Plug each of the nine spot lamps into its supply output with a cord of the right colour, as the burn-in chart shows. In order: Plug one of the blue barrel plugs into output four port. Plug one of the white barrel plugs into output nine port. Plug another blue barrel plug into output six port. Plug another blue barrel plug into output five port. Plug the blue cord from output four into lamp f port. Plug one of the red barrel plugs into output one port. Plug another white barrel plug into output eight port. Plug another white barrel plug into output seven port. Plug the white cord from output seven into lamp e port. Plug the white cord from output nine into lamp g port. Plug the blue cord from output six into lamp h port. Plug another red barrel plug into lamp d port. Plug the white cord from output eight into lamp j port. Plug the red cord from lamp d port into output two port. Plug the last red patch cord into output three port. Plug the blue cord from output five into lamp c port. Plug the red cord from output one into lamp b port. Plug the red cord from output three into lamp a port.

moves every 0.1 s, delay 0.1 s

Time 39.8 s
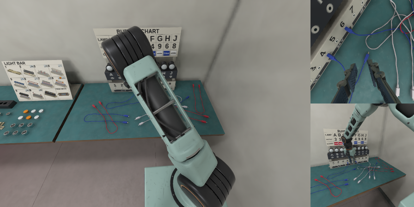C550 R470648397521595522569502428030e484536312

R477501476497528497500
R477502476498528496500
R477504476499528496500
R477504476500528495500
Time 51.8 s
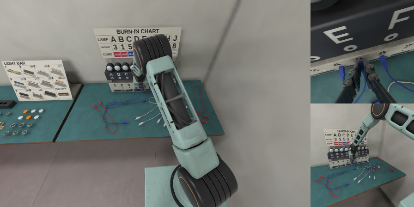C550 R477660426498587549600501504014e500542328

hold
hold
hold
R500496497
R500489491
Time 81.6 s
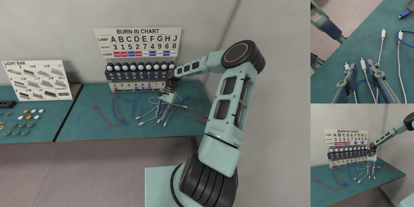C550 R511664360472587459417500556030e569550332

R500505499
R501505499500501500500
R500505499
R500505500
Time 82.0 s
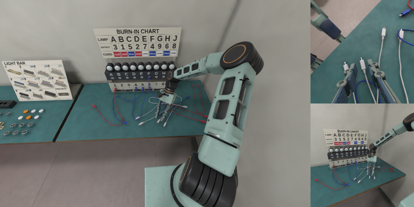C550 R511667360472587459417500556030e569551332

R500505500
R500506500
R500506500
R500505500
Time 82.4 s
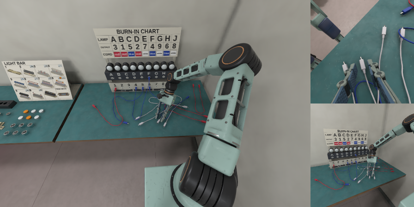C550 R511669360472587459417500556030e569553333

R499504499
R498503498
R497503497
R497503496
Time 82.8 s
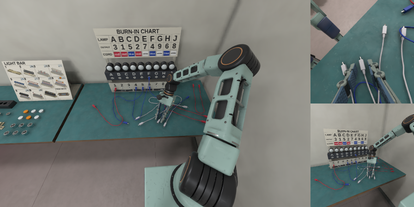C550 R510671359472587459417500556030e569553334

R497503496
R497502497
R497502497
R500500500
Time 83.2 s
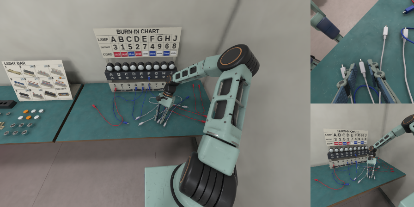C550 R509671358472587459417500556030e568553334

hold
hold
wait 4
R500499500500500500480
hold
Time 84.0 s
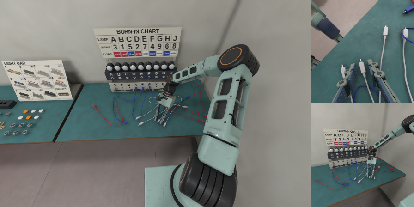C550 R509671358472587459417500556030e569553334

hold
hold
hold
R500500500500500500497
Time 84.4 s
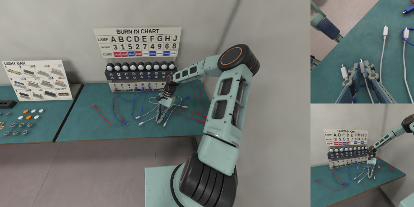C550 R509671358472587459417500556011e569553334

hold
hold
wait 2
R500491500
R500480501500501500494
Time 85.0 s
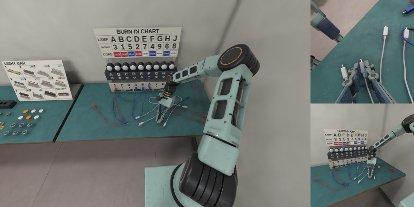C550 R509671358472587459417500556011e569552333

R501472504501505497494
R502470508501510494494
R502474513502517491500
R503483516502522489500
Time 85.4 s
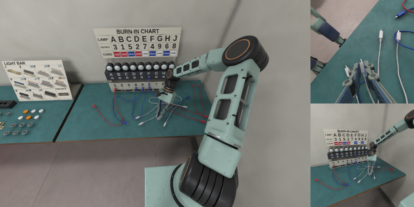C550 R510659360473589463424504565010e566541328

R504489518503525489500
R504491518503526490500
R504491519504526490500
R504491520505527491500
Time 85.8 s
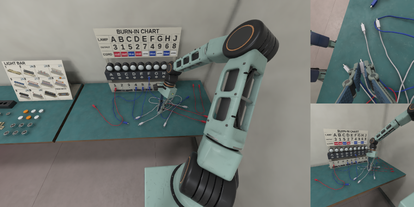C550 R511654368476594477455510589010e559532323

R504491519505527492500
R504491518505527493500
R504491519505527494500
R504492519505527496500
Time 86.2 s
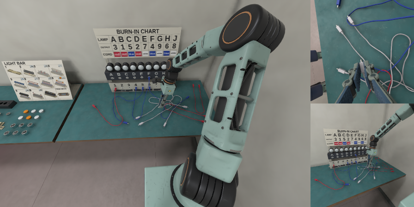C550 R513650376481598493495506600010e552525319

R504493519506528497500
R504494518506528497500
R503495518506528498500
R503497519507528500500
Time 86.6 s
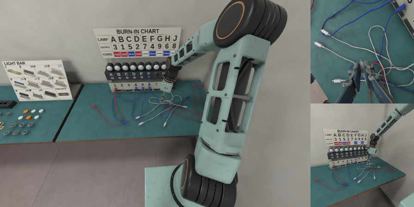C550 R515647384485599508536498593010e545520316

R504499519507527501500
R505499519507527501500
R504499518508527503500
R504499518508527504500
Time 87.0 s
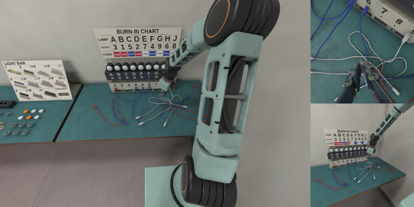C550 R516647392490597523571491570010e538519314

R504498519508527505500
R503499519508526506500
R504499519509526506500
R504499521509525507500
